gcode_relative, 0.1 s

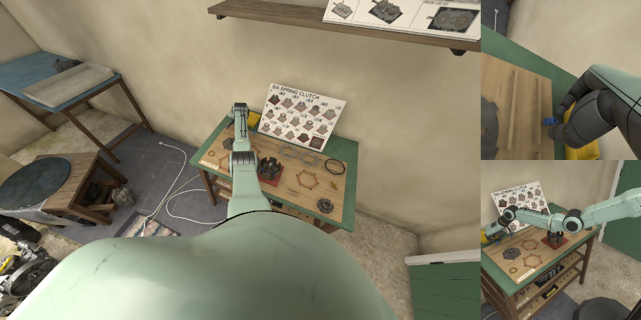R 778 373 49, 29 -19 -94, 56 83 1, 8, tips 19 36 149, 21 75 150, 8 52 90, -13 48 79. Base. Camera 58 21 767, 53 25 -81, 43 -90 0

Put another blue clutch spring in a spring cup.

G91 G1 X0.0 Y-0.5 Z-1.7 A0.1 B0.0 C-0.1 S8.1
